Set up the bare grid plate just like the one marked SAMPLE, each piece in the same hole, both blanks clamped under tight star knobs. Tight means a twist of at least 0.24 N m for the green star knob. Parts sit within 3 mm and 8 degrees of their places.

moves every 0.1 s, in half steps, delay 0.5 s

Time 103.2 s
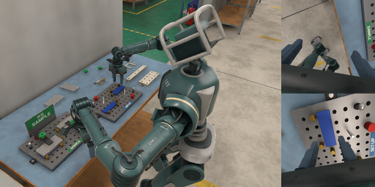C537 R469714559501600499586499449046e539651585 L450692403500600500454500589110e492643343

B495482550
B495480557
B494478564
B493476569
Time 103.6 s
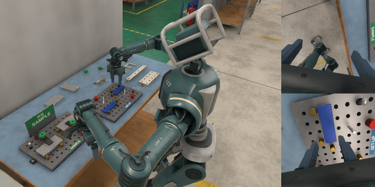C537 R466714556501600499588499453046e535651586 L454692400500600500450500586110e498643342

B493475573
B493473576
B493472579
B493472580
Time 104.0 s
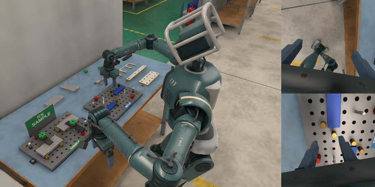C537 R456714546501600500595499468046e521651587 L469692390500600500436500577110e520643340

B493472579
B493473577
B493474575
B493475571
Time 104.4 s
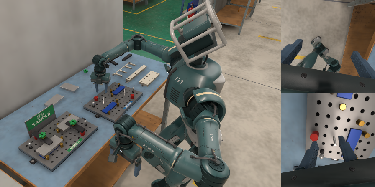C537 R445714529501600500600499491046e499651583 L493692380500600500421500561110e553643342

B493476566
B494479560
B495481554
B496484547
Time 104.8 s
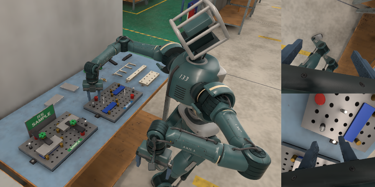C537 R438714508501600500599499515046e477651574 L520691376500600500408500540110e588643353

B496487538
B497490528
B498493519
B499497510
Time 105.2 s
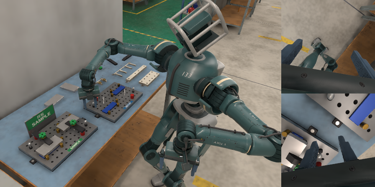C537 R436714491501600500594499534046e460651563 L543691377500600500402500521110e614643369

hold
hold
hold
hold
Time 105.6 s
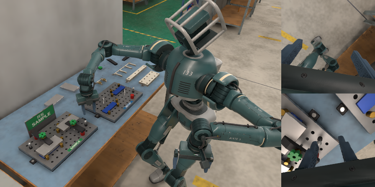C537 R436714482501600500590499544046e452651555 L554691380500600500401500510110e628643381

R500490500500500500529
R498480505
R484474531500492500500
R466474561500486500500
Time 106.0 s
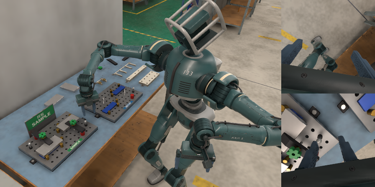C537 R436714481501600500589499545046e451651553 L556692380500600500400500509110e629643383

R455484582500482500500
R450496592500478500500
R447504597500478500500
R447508597500478500500
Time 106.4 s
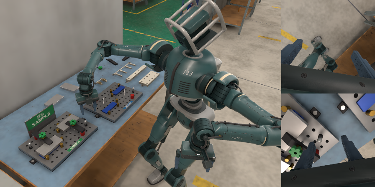C537 R435712482501600501589499545062e451650554 L556692380500600500400500509110e629643383

R447510595500478500500
R448512593500478500500
R448514593500478500500
R449516595500478500500
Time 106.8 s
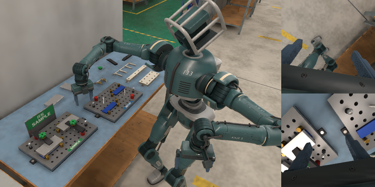C537 R425709500501600500581499558075e454650567 L556692380500600500400500509110e629643383

R449518595500480500500
R450520592501480502500e511500519
R450522592501478502500e507498514
R450524592500478500500
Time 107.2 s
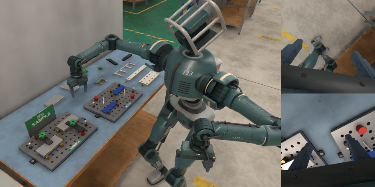C537 R414711521501600500571499571075e459651579 L556692380500600500400500509110e629643383

R450526592500478500500
R450530588501478502500
R456540579501482502500
R463544564501486502500
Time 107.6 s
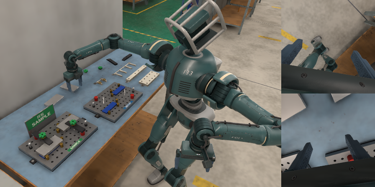C537 R402715542501600499558500581075e462652585 L556691380500600500400500509110e629643383

R479532535501490502500
R493516511
R500506500
hold
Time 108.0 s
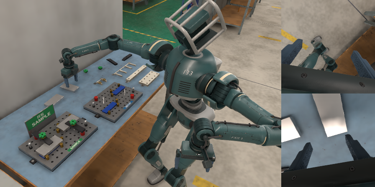C537 R391722562501600499545500589075e462653584 L556691380500600500400500509110e629643383

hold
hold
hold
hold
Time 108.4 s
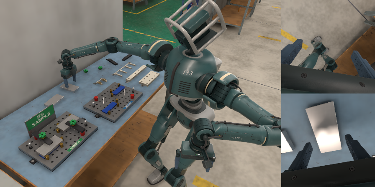C537 R388727568500600499539501592075e460656581 L556691380500600500400500509110e629643383

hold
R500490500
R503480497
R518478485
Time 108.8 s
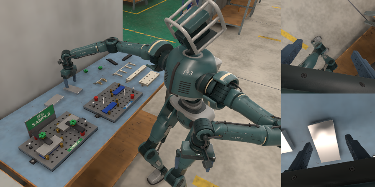C537 R388728568500600499539501592075e460657581 L556691380500600500400500509110e629643383

R534484471
R541504466
R537520468
R522522479
